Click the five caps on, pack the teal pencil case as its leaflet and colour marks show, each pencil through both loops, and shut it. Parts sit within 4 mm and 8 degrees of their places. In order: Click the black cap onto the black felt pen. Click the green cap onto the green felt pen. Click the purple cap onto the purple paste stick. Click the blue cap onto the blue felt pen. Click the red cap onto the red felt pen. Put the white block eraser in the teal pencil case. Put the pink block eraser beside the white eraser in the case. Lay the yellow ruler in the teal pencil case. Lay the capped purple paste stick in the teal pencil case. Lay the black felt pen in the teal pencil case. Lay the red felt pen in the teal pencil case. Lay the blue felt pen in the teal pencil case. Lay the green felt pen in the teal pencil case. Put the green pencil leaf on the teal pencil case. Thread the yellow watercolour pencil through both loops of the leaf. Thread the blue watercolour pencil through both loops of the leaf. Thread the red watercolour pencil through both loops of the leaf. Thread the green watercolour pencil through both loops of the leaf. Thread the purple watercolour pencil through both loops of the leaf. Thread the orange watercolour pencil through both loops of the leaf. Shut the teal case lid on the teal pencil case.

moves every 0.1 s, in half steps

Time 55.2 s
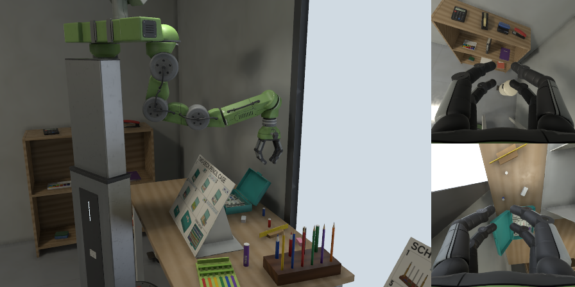C514 R558619645500600499403500477025t519479647i518520647m482520646r482480646e483572637 L344547824481567571585475546025t518521647i518480647m482480647r482520647e367568736

B506516514
hold
hold
hold
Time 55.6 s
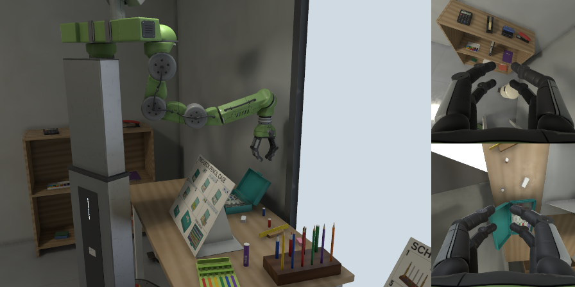C514 R556619653500600500403500475025t519479647i518520647m482520646r482480646e482572643 L338547826479567571584475548025t518521647i518480647m482480647r482520647e363568738

hold
hold
hold
hold
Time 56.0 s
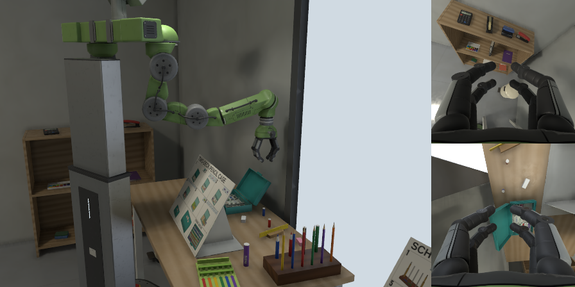C514 R557620652500600500403500475025t519479647i518520647m482520646r482480646e482572642 L339547825479567571584475548025t518521647i518480647m482480647r482520647e363568739

hold
hold
hold
E498500
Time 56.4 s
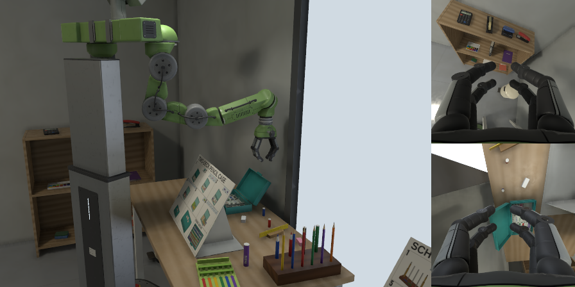C514 R556620652500600500403500475025t519479647i518520647m482520646r482480646e482572643 L338547826479567571584475548025t518521647i518480647m482480647r482520647e363568739

E485502
E460505
E427509
E394512
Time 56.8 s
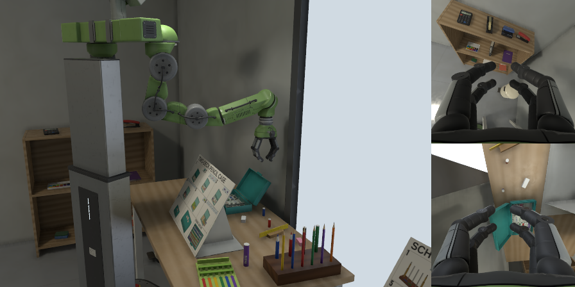C514 R556620652500600500403500475025t519479647i518520647m482520646r482480646e482572643 L338547826479567571584475548025t518521647i518480647m482480647r482520647e363568739

E367516
E348518
E339519
E341519
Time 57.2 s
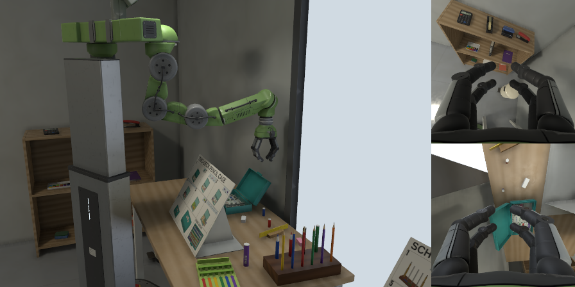C514 R557620652500600500403500475025t519479647i518520647m482520646r482480646e482572643 L339547826479567571584475548025t518521647i518480647m482480647r482520647e363568739

E354517
E377515
E409511
E445507
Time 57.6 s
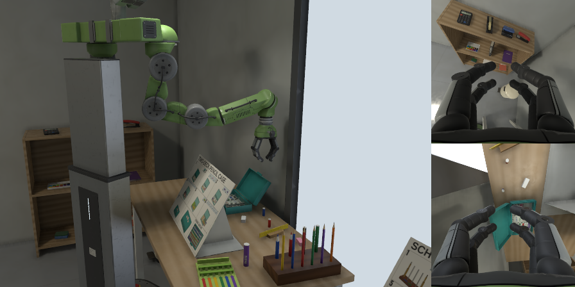C514 R556620652500600500403500475025t519479647i518520647m482520646r482480646e482572643 L338547826479567571584475548025t518521647i518480647m482480647r482520647e363568739

hold
hold
hold
hold
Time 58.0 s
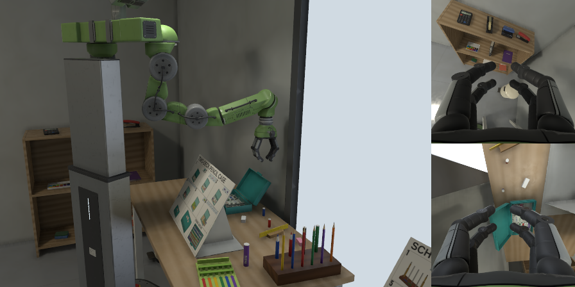C514 R557620652500600500403500475025t519479647i518520647m482520646r482480646e482572643 L338547826479567571584475548025t518521647i518480647m482480647r482520647e363568739

hold
hold
R500518496
R502542495498498501500
R503570492497498503500
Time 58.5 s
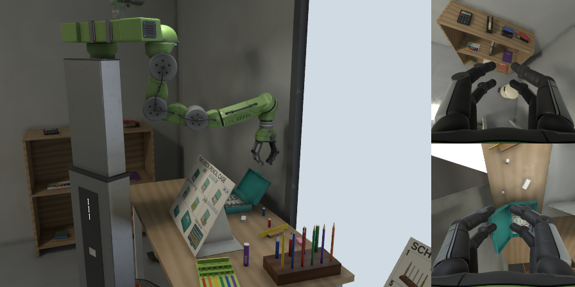C514 R557625652499600499403499474025t519479647i518520647m482520646r482480646e482574643 L338547826479567571584475548025t518521647i518480647m482480647r482520647e363568739

R505588491497498503500
R505596491498498501500
R501598493
R498600496
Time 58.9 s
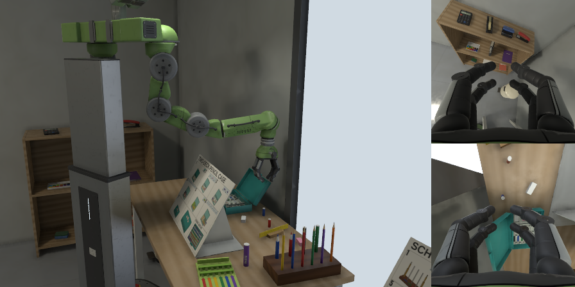C514 R558645651497600497404497473025t519479647i518520647m482520646r482480646e483581643 L339547826479567571584475548025t518521647i518480647m482480647r482520647e363568739

R495598498503500497500
R492592501503502497500
R492584501504504494500
R493564503
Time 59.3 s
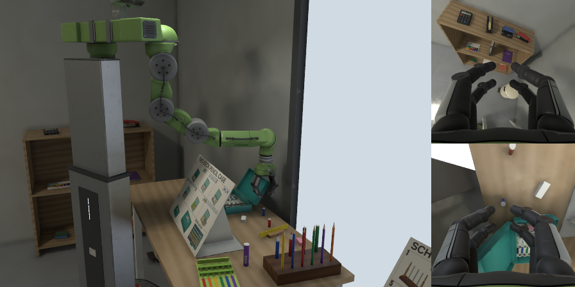C514 R557663651499600499403499475025t519479647i518520647m482520646r482480646e482588642 L338547826479567571584475548025t518521647i518480647m482480647r482520647e363568739

R494544501503502497500
R496520502
hold
hold
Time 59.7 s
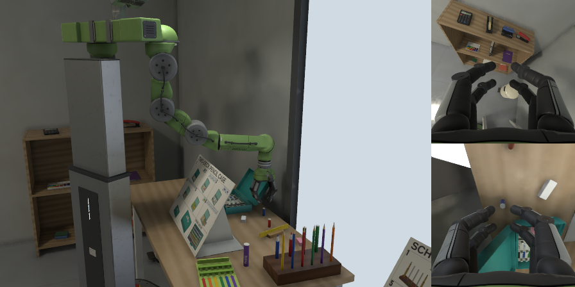C514 R556667652500600500403500475025t519479647i518520647m482520646r482480646e481590642 L338547826479567571584475548025t518521647i518480647m482480647r482520647e363568739

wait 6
R499500498
hold
hold
R500498500
hold
R500502500
R498524505
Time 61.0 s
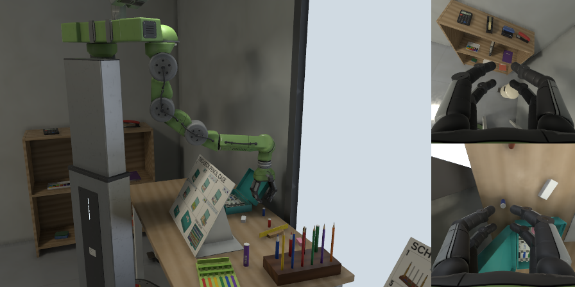C514 R557668652500600500403500475025t519479647i518520647m482520646r482480646e482590642 L338547826479567571584475548025t518521647i518480647m482480647r482520647e363568739

R498546510
R497554508
R499544503
R497526499
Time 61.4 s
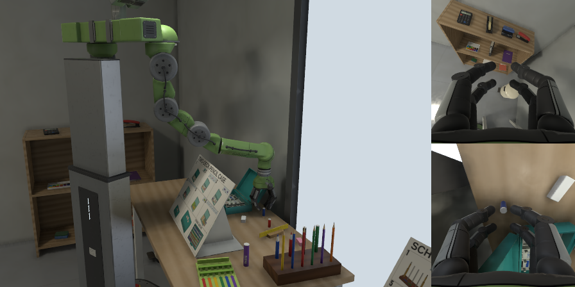C514 R556678653499600500403499475025t519479647i518520647m482520646r482480646e484591643 L339547826479567571584475548025t518521647i518480647m482480647r482520647e363568739

hold
hold
hold
hold
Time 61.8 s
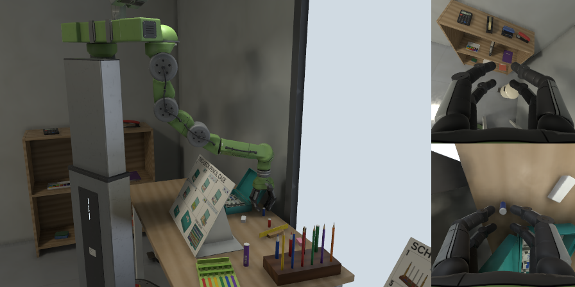C514 R556678653500600500403500475025t519479647i518520647m482520646r482480646e484591643 L338547825479567571584475548025t518521647i518480647m482480647r482520647e363568739

hold
Rt500504500i500497500m500498500r500502500
R499500498t500506500i500495500m500495500r500505500
Rt500506500i500495500
Rt500506500i500494500m500495500r500505500
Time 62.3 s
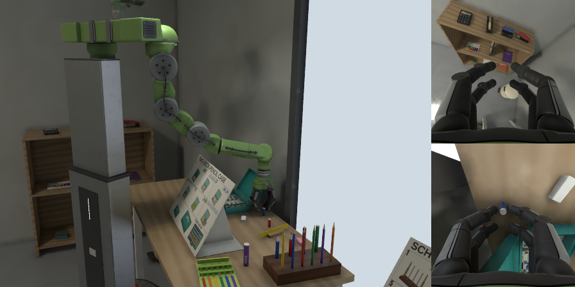C514 R556678653500600500403500475016t519485647i518516647m482517646r482483646e484591643 L339547826479567571584475548025t518521647i518480647m482480647r482520647e363568739

Rt500506500i500494500m500495500r500505500
Rt500506500i500494500m500495500r500505500
Rt500501499i500499499m500495500r500505500
Rm500495500r500505500
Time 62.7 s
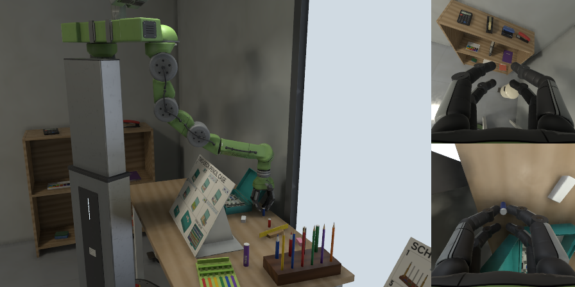C514 R556678653500600500403500475009t519489648i518513648m482511647r482489647e484591643 L338547826479567571584475548025t518521647i518480647m482480647r482520647e363568739

Rm500495500r500505500
Rm500495500r500505500
Ri500498499m500499499r500501499
Rt500505498i500492497m500494497r500506497
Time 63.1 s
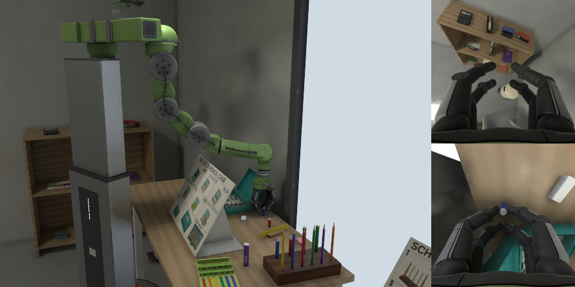C514 R556678653500600500403500475010t519488647i518514647m482507647r482493647e484591643 L338547826479567571584475548025t518521647i518480647m482480647r482520647e363568739

Rt500509496i500487495m500489494r500511494
Rt500511495i500485494m500487493r500513493
Rt500510496
Rm500488494r500512494
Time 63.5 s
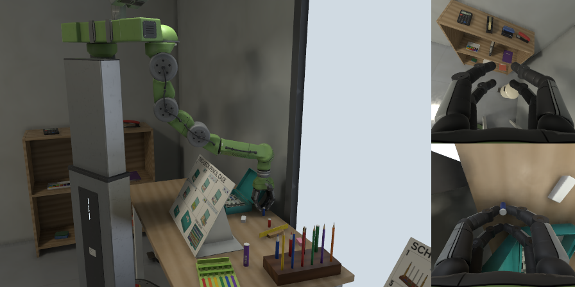C514 R556678653500600500403500475007t519489646i518512646m482506645r482494645e484591643 L338547826479567571584475548025t518521647i518480647m482480647r482520647e363568739

hold
hold
R499476498
R499452492
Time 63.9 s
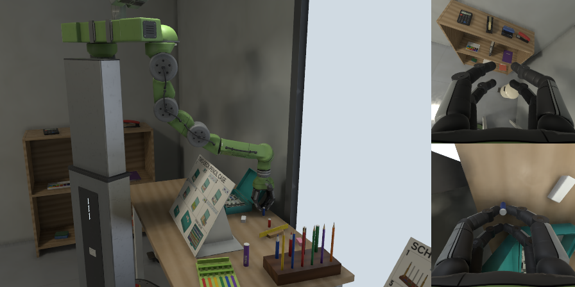C514 R556677653500600500403500475007t519489646i518512646m482506645r482494645e483591643 L339547826479567571584475548025t518521647i518480647m482480647r482520647e363568739

R497436468500498500500
R495436441500494500500
R494438420500492500500
R493442407501492502500
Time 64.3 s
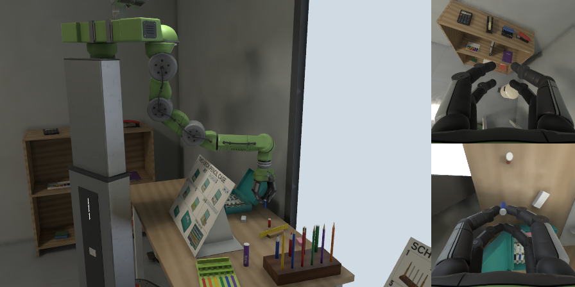C514 R556664643501600500404501472007t519489646i518512646m482506645r482494645e479590640 L338547826479567571584475548025t518521647i518480647m482480647r482520647e363568739

R495450400499492503500
R496458398499490503500
R494464394498490501500
R493468392500490500500e506478469 Le500502500
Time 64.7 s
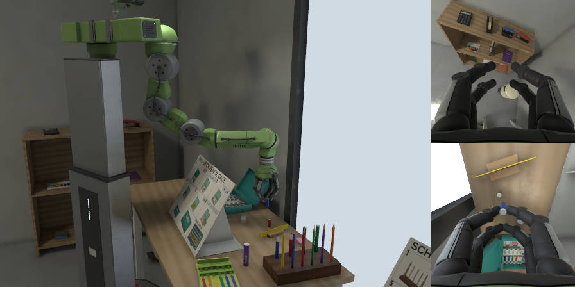C514 R555655623500600500406501466007t519489646i518512646m482506645r482494645e479587634 L339547826479567571584475548025t518521647i518480647m482480647r482520647e363568739

R491472393500490500500
R494470394498490501500
R492472395498490501500
R496468393498490501500
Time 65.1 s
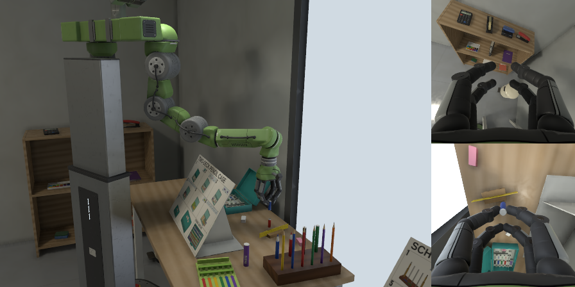C514 R554649601501600501409501459007t519489646i518512646m482506645r482494645e481582627 L338547825479567571584475548025t518521647i518480647m482480647r482520647e363568739

R493470392498490501500
R494470394498490501500
R492472395500490500500
R494472394500490500500
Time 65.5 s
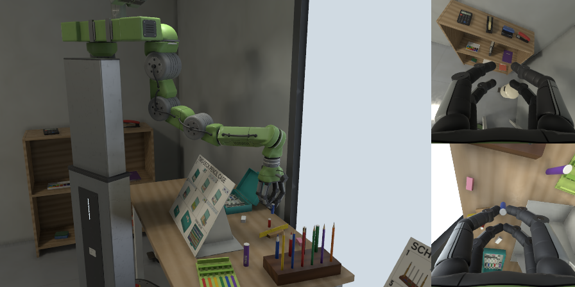C514 R553643580500600501412500453007t519489646i518512646m482506645r482494645e486577618 L339547825479567571584475548025t518521647i518480647m482480647r482520647e363568739

R493476392498490501500 L497500499
R493484392498490501500
R492496395499492498500
R493504403499492498500
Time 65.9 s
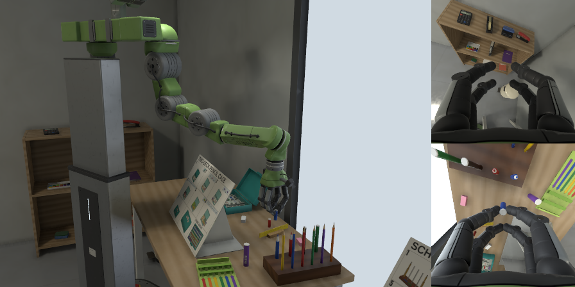C514 R552640558500600501415500447007t519489646i518512646m482506645r482494645e492571605 L339547825479567571584475548025t518521647i518480647m482480647r482520647e363568739

R494506424497494499500
R496504450497494499500
R496502476
hold
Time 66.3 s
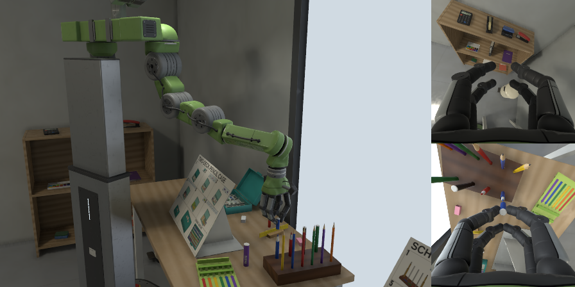C514 R551642546500600501418500443007t519489646i518512646m482506645r482494645e495567597 L339546825479567571584475548025t518521647i518480647m482480647r482520647e363568739

hold
hold
hold
hold
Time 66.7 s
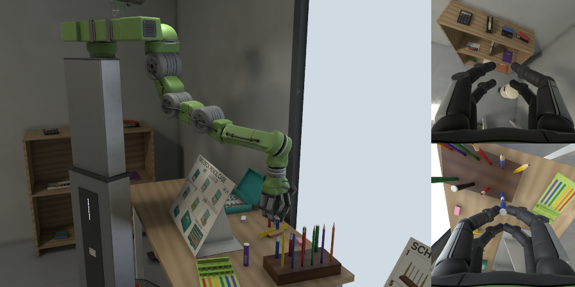C514 R551642546500600500418500443007t519489646i518512646m482506645r482494645e495567597 L339547825479567571584475548025t518521647i518480647m482480647r482520647e363568739

hold
R502514499
R504528498
R502532499
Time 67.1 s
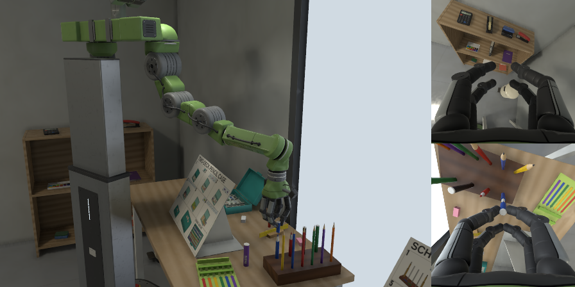C514 R552645546500600500418500443007t519489646i518512646m482506645r482494645e496568597 L339547825479567571584475548025t518521647i518480647m482480647r482520647e363568739

R500528500
R498530501
R498532501
R498520501
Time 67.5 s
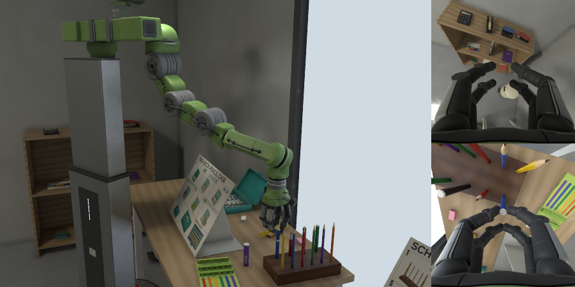C514 R552652546500600500418500443007t519489646i518512646m482506645r482494645e497569596 L339547825479567571584475548025t518521647i518480647m482480647r482520647e363568739

hold
hold
hold
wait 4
R496498502t500505498i500493498m500494498r500506498
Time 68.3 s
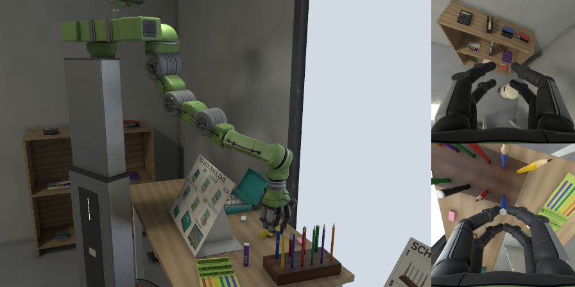C514 R552652546500600500418500443007t519489646i518512646m482506645r482494645e497569596 L339547825479567571584475548025t518521647i518480647m482480647r482520647e363568739

Rt500499500i500499500m500499500r500501500
Ri500501500m500501500r500499500
Rt500498500i500501500m500501500r500499500
Ri500502499m500502499r500498499
